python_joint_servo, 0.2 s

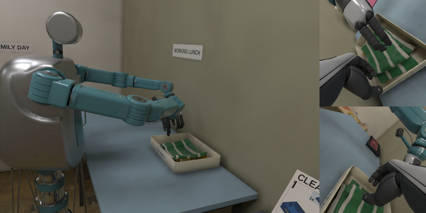R joints 81 6 -83 55 108 -48 -56, 558 87 118, 11 18 -98, 1 98 18, 31, tips 15 24 124, 21 70 125, 4 70 125. L joints 84 28 -81 61 87 -60 -46, 633 178 117, 17 25 -95, -33 93 19, 29, tips 16 -26 124, 21 -69 125, 4 -71 125. Torso joints 345. Base. Camera 234 -1094 551, 22 94 -24, 97 -22 5
right.servo_j([1.410, 0.101, -1.456, 0.963, 1.891, -0.845, -0.981])
right.gripper.move(0.031)
right.move_thumb(0.015, 0.024, 0.124)
right.move_index(0.021, 0.070, 0.125)
right.move_middle(0.004, 0.070, 0.125)
left.servo_j([1.464, 0.486, -1.415, 1.067, 1.522, -1.043, -0.802])
left.gripper.move(0.029)
left.move_thumb(0.016, -0.026, 0.124)
left.move_index(0.021, -0.069, 0.125)
left.move_middle(0.004, -0.071, 0.125)
torso.move(0.345)
base.move(0.000, 0.000, 0.000)

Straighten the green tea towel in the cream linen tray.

right.servo_j([1.408, 0.041, -1.467, 0.891, 1.877, -0.852, -0.987])
right.gripper.move(0.032)
right.move_thumb(0.015, 0.023, 0.124)
left.servo_j([1.447, 0.446, -1.399, 1.014, 1.518, -0.995, -0.829])
left.gripper.move(0.032)
left.move_thumb(0.016, -0.024, 0.125)
left.move_index(0.021, -0.070, 0.126)
left.move_middle(0.004, -0.071, 0.126)
